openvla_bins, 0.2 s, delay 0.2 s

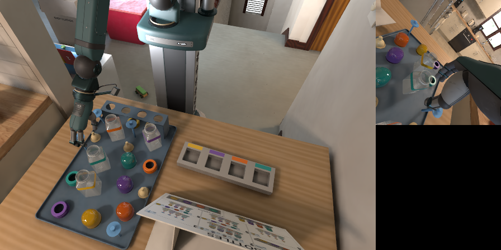R -339 35 782, -9 58 81, -32 75 -57, 55, tips 15 12 125, 21 82 125, 4 82 125. Base. Camera 812, 2 -60 -80

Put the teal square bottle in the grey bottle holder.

132 137 120 128 126 126 147 128 128 128 128 128 128 128 128 128 128 128 128
